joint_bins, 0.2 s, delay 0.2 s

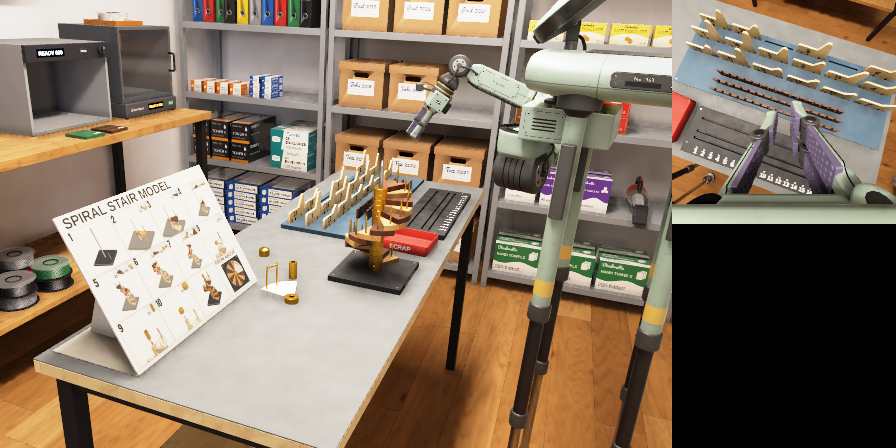R joints 102 101 -65 106 -63 82 -16, 630 -273 249, 45 22 -87, 45 -89 0, 16. Torso joints 608. Base. Camera -67 1512 604, 45 -83 -34, -87 -49 4

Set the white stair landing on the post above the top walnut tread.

123 132 128 146 130 118 138 34 128 128 128 128
